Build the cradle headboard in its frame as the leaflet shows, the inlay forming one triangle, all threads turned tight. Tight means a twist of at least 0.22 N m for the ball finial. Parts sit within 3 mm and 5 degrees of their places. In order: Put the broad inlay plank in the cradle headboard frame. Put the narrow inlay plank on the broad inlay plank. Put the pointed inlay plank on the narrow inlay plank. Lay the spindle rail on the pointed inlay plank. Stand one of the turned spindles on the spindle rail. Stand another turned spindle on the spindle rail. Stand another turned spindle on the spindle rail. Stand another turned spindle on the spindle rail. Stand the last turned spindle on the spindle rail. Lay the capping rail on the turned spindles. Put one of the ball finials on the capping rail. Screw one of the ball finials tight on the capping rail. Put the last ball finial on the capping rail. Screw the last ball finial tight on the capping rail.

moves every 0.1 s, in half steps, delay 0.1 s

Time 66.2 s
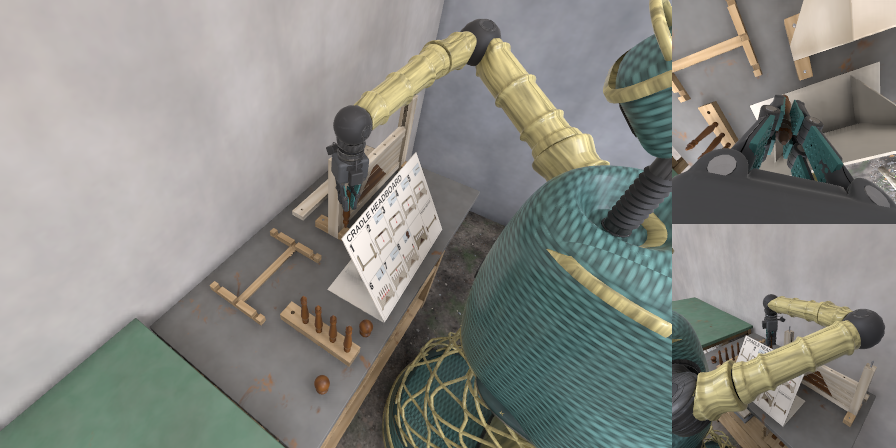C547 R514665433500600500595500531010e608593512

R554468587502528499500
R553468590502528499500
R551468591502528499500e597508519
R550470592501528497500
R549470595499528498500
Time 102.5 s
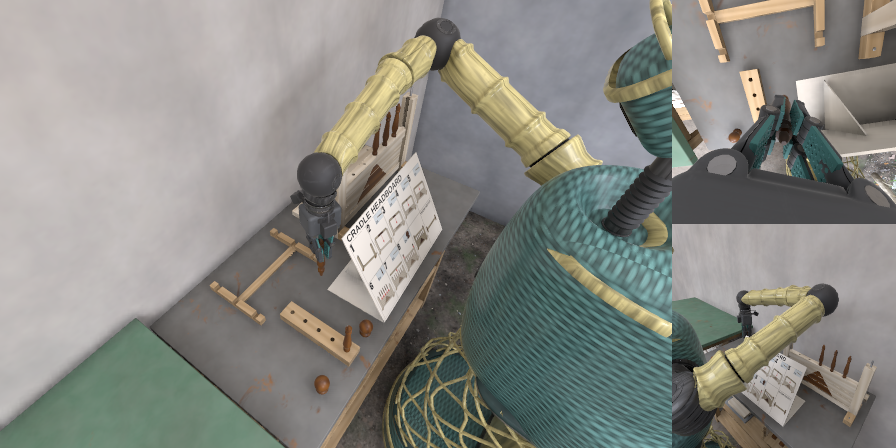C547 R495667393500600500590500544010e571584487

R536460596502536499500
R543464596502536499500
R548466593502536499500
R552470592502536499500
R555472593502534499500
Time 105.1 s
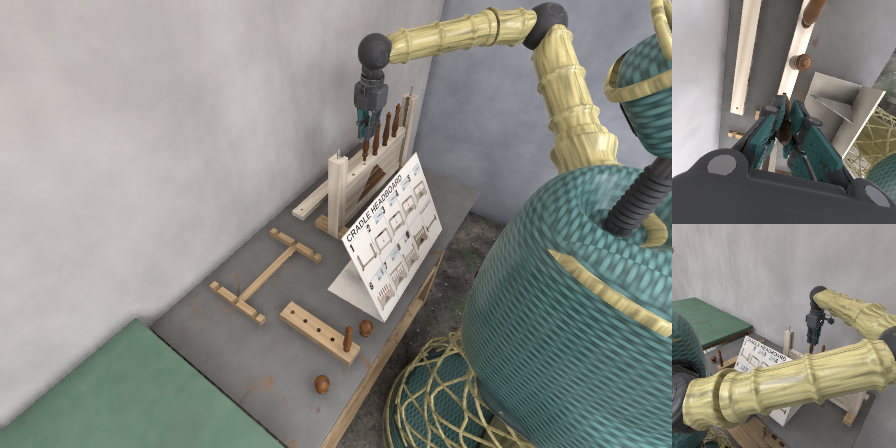C547 R526649484500600500582500443010e643585515

hold
R501504497
R501508497
R500510500
R500510500
R499512498
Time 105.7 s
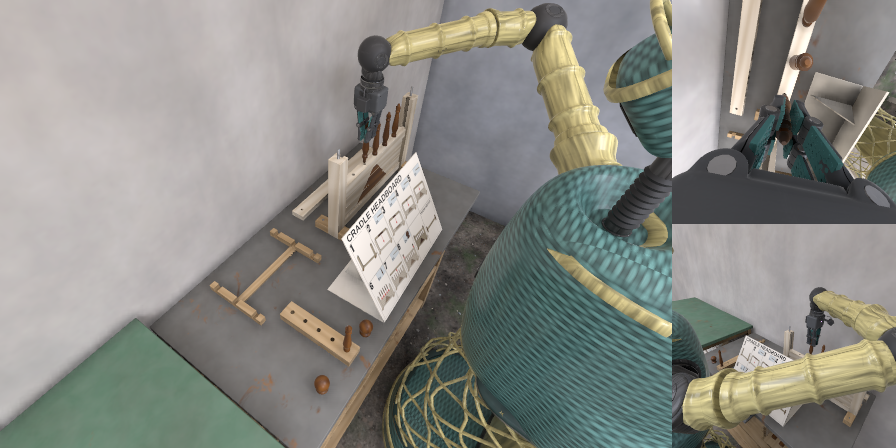C547 R526651484500600500582500443010e643586515

R499510498
R500510500
R502510499
R501510497
R499510498e498512504
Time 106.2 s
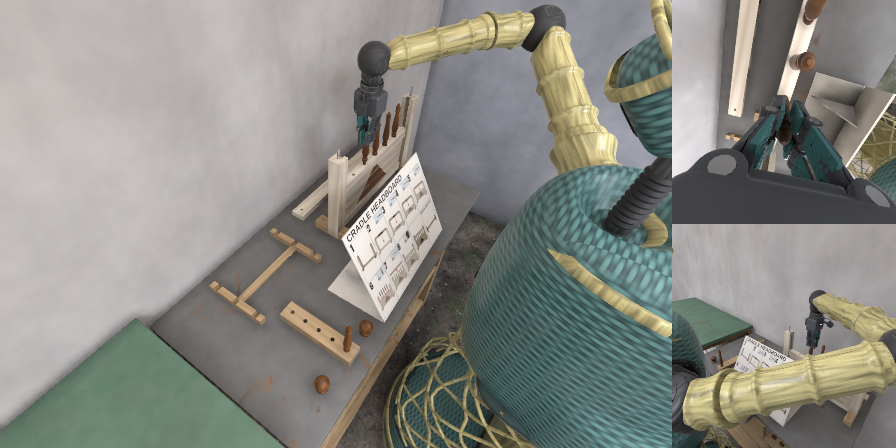C547 R527655484500600500582500443010e642587515

R499508498
R500510500
R500508500
R499510498
R499510498
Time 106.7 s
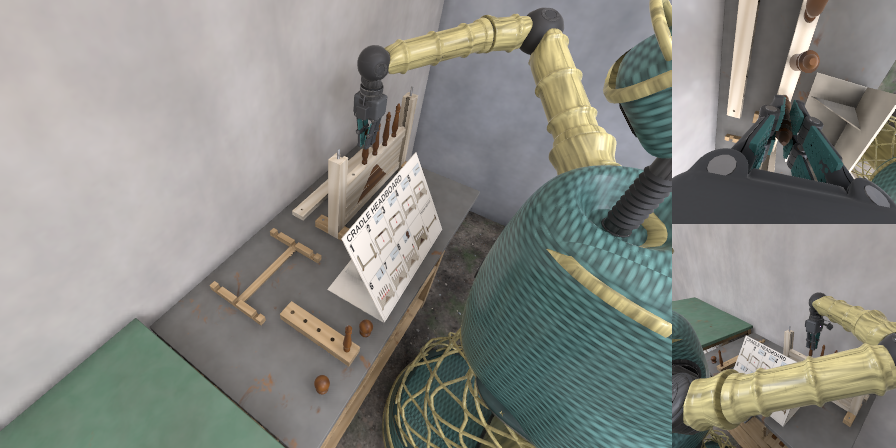C547 R526657484500600500582500443010e642589516

hold
hold
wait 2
R500500500500500500524
hold
R499498498
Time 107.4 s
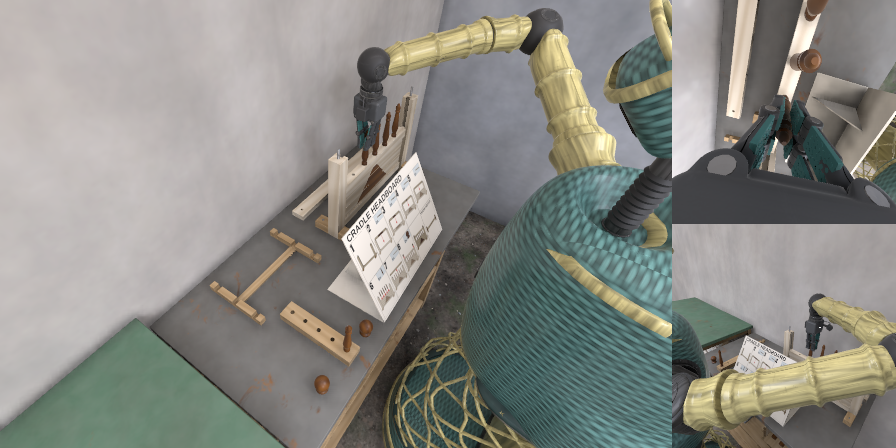C547 R526658484500600500582500443017e642589516

R499492498
R499470498
R499446496500498500500
R496426483500494500500
R493422464500488500500
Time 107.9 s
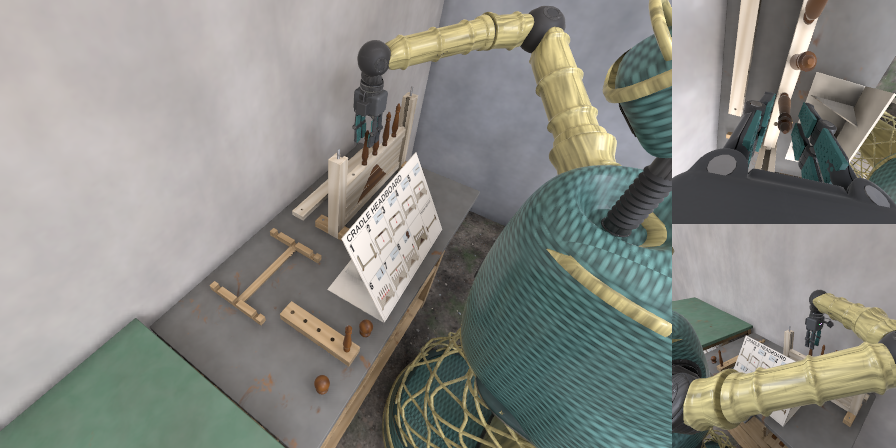C547 R526650483500600500583500444034e642585514

R485442435500480500500
R480466410500470500500
R480488398501466497500
R482500394499466498500e441486487
R484506393500466500500e441490487
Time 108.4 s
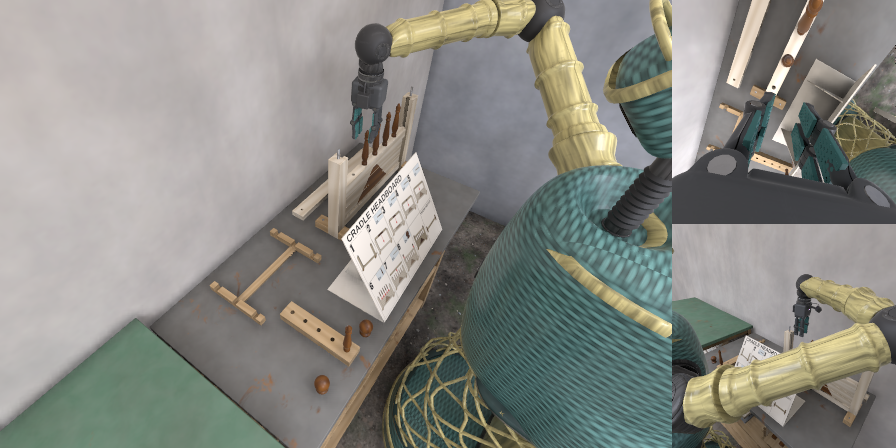C547 R522639462500600501594500466034e631577510

R486510394500466500500
R487512391497466499500
R488512392497466499500
R491516393498466501500
R491516393498468501500
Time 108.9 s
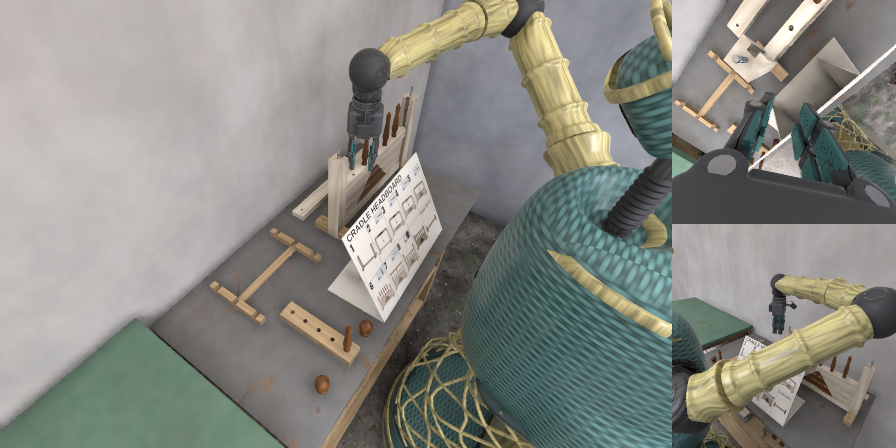C547 R519642433501600501600499497034e613573504

R491518393500468500500
R491520393500466500500
R491524393497466499500e418504468
R492526395497466499500e416508465
R491530397498468501500
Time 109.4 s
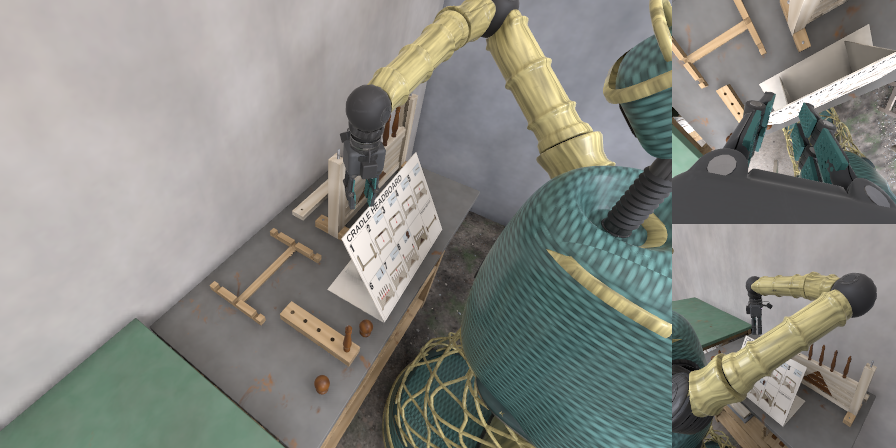C547 R517647404501600501596499528034e591571494

R490532396498468501500
R490534399498466501500
R488540400498466501500
R489544401500466500500
R489548404499468498500
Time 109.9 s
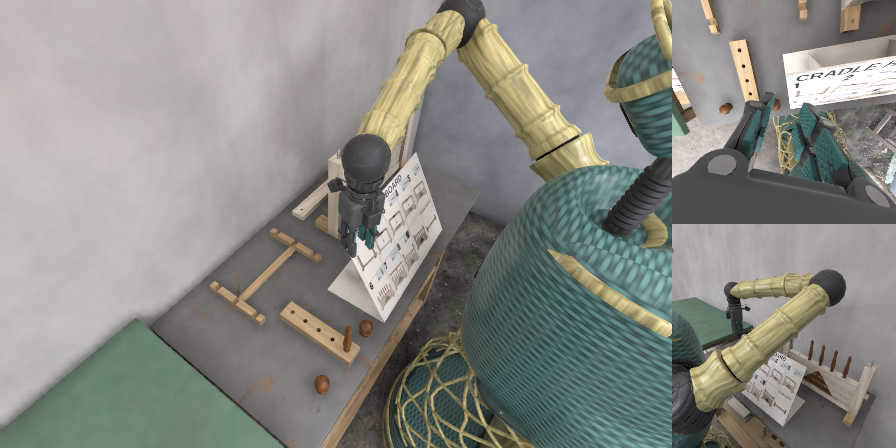C547 R515657376500600501582499557034e567574478

R488554407498468501500
R489558411498468501500
R489564419498470501500
R489568430498476501500
R493560457498484501500
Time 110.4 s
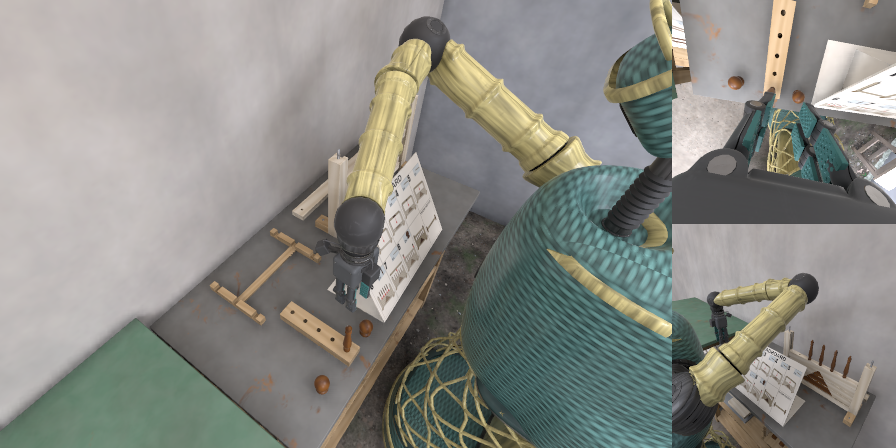C547 R512673352501600501562499578034e547583460

R497546478498490501500
R500526493
hold
R498500501
hold
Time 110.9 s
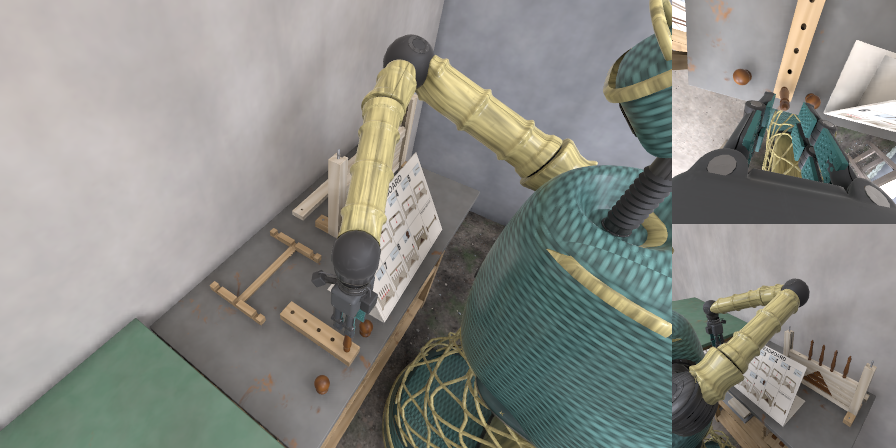C547 R511681348500600500557500582034e543587458

R500500500
hold
R500512500
R500534500
R500554500
R500566500
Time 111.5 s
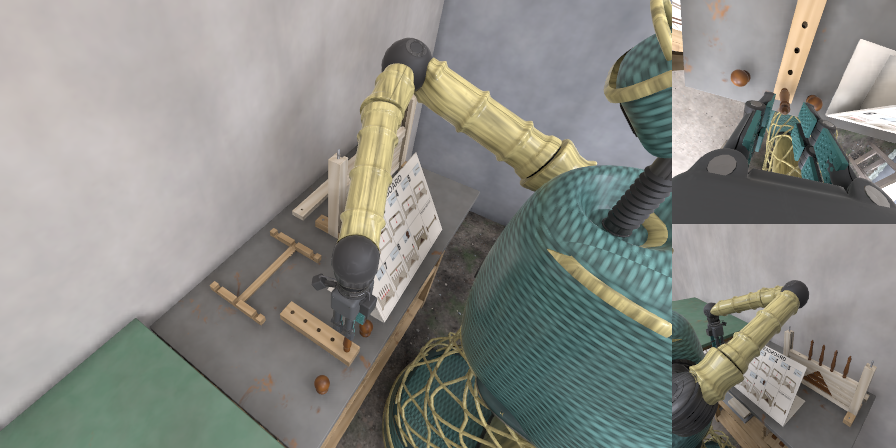C547 R511688348500600500557500582034e541590457

R500564500
R500554500
R500536500
R502514499
R500502500
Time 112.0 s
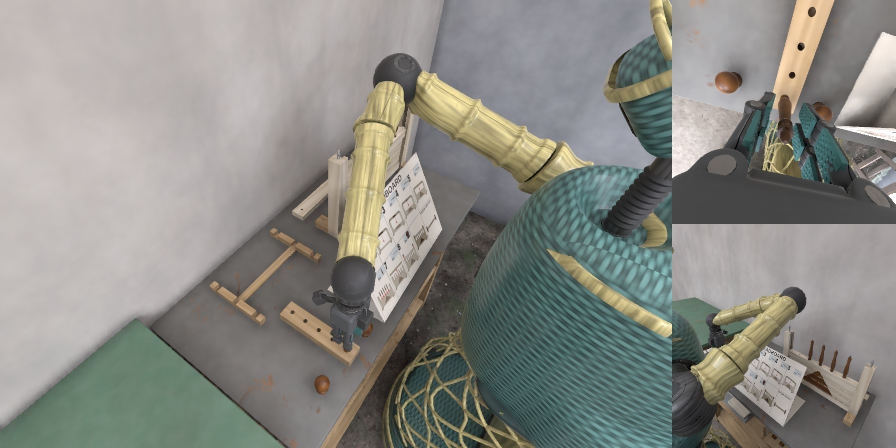C547 R511700348500600500557500582034e538596456

hold
R500500500500500500466
hold
hold
hold
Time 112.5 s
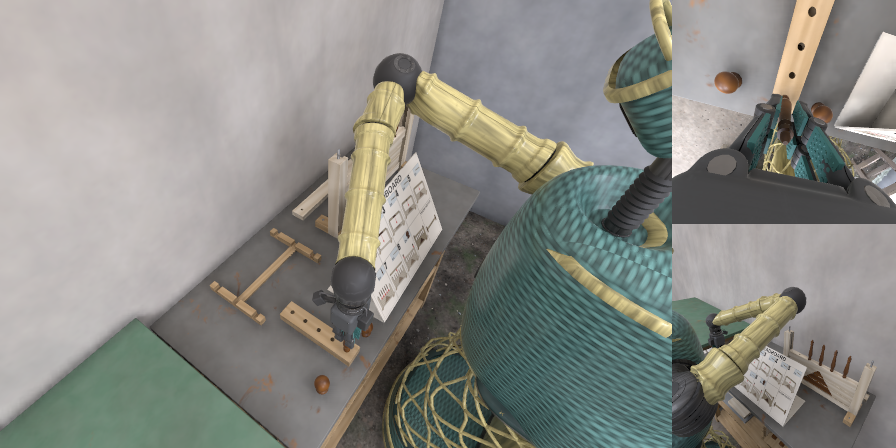C547 R511700348500600500557500582011e538596456

hold
hold
hold
hold
R500470500
R499440503
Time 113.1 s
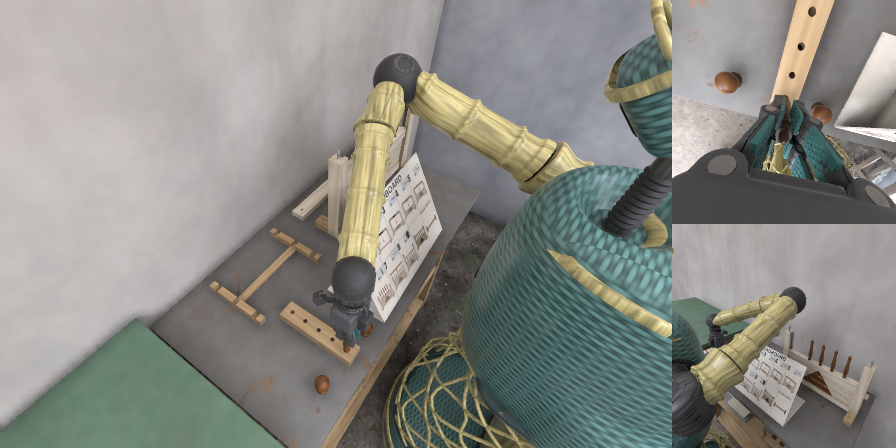C547 R511698348500600500557500582010e539595456

R493422514500506500500
R481416529500514500500
R470416549500520500500
R467422566502526499500
R465428577502530499500
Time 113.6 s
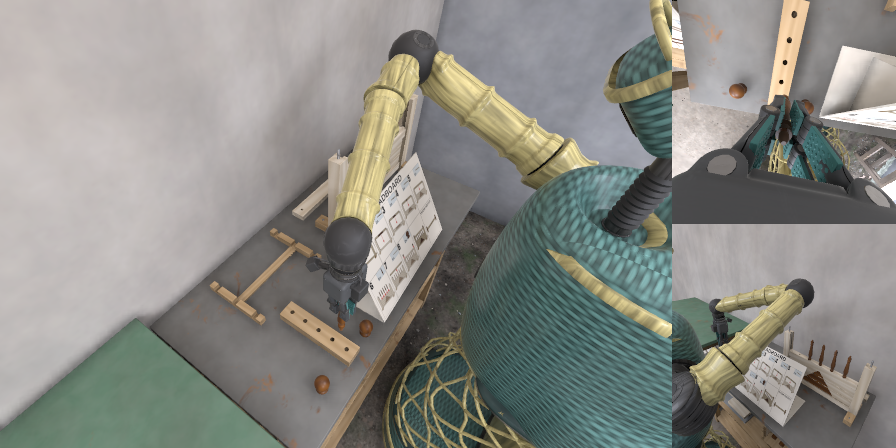C547 R505675358500600500569500573010e550584465

R465436581500532500500
R467438587500536500500
R476442593500536500500
R486444594500536500500
R497448596502536499500
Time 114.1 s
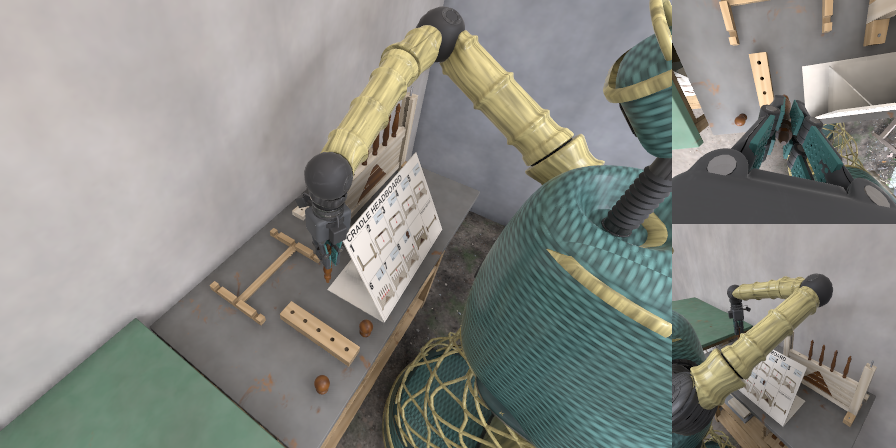C547 R498659382500600499588500547010e566577479

R506452599502536499500
R516456603502536499500
R526462600502536499500
R534466597502536499500
R541472597502536499500
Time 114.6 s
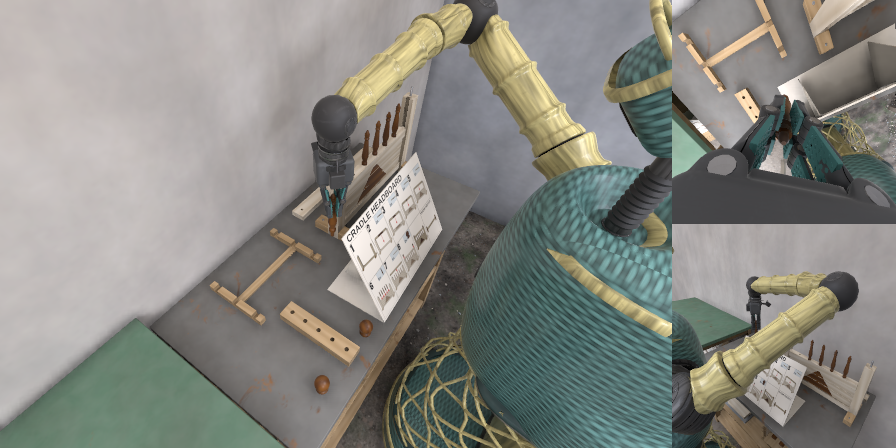C547 R502648407500600500598500517010e584572490

R547476599500534500500
R551480598500534500500
R551484598502534499500
R546488597502534499500
R541494600502534499500e584516532
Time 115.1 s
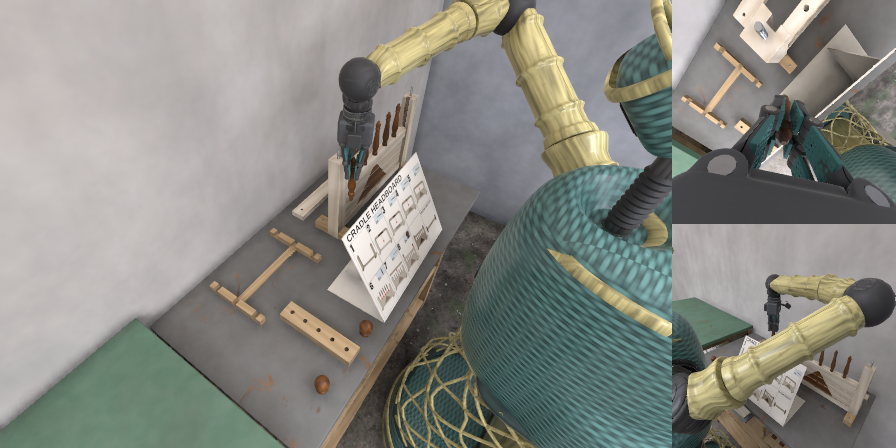C547 R516642437500600499598500481010e616572504

R530500605502536499500e572522529
R514508606502538499500
R497516603502538499500
R486522594502534499500
R484528569502524499500
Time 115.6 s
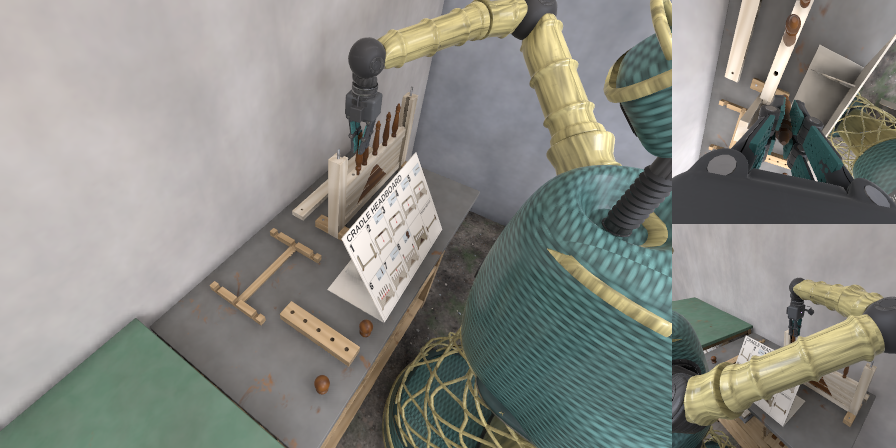C547 R519645465500600499586499449010e630578510

R487530542503516501500
R492520517
hold
R498500497500500500500
hold
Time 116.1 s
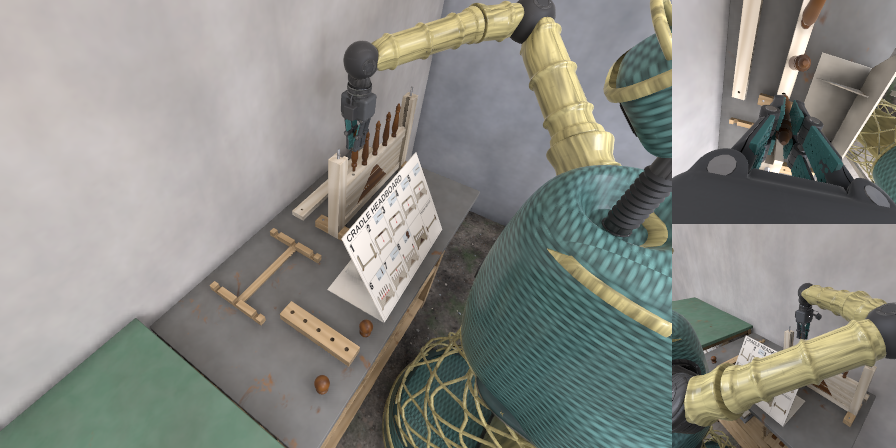C547 R517649470500600500582500443010e630579511

hold
R500504500
R500508500
R499512498
R499512498
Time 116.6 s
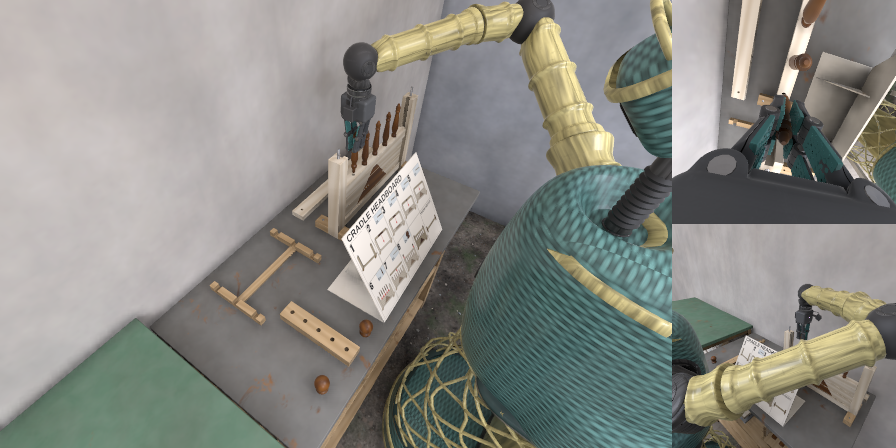C547 R517651471500600500582500443010e630580511

R499510498
R500510500
R500510500
R499510498
R501510497
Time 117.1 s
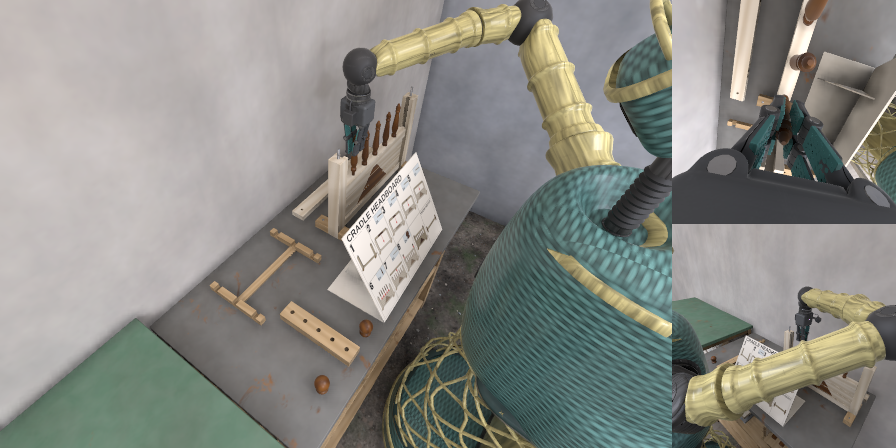C547 R517654471500600500582500443010e629581512

R501508497
R500508500
R500510500
R500510500
R499508498
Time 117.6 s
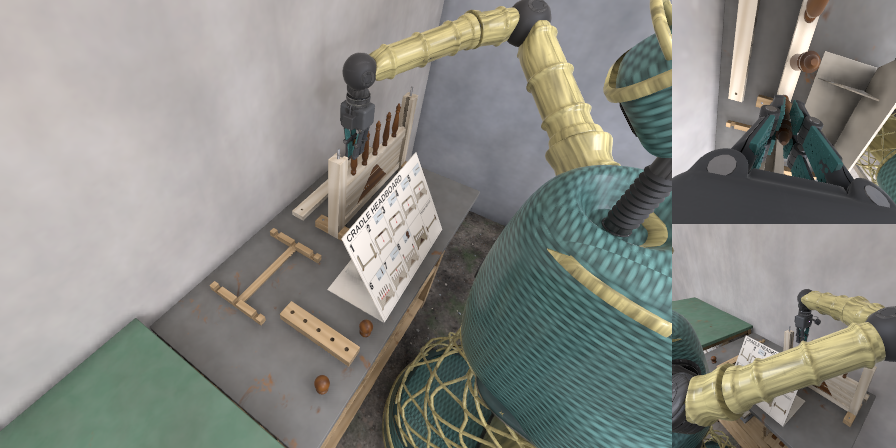C547 R517657471500600500582500443010e629582512

R499508498
R499506498
hold
R500502500
hold
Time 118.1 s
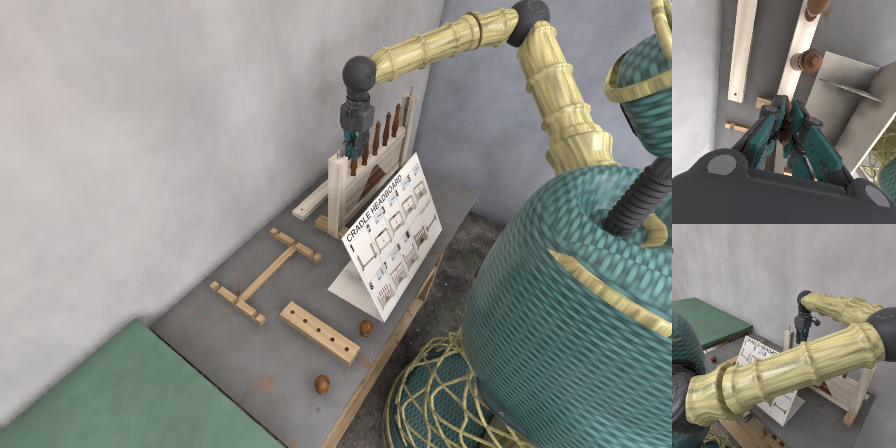C547 R517658471500600500582500443010e629582512

R500502500500500500524
hold
R499500498
R499496498
R499494498
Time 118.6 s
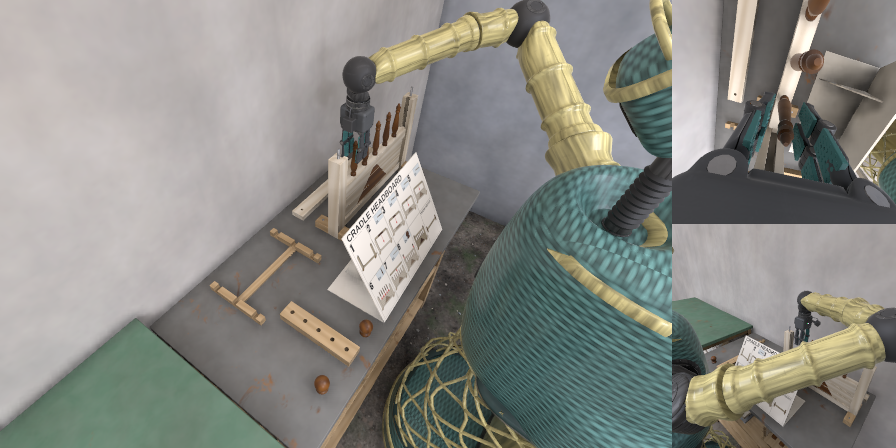C547 R517658470500600500582500443034e628582512

R500484500
R500470500
R502454499
R501444497
R499450498
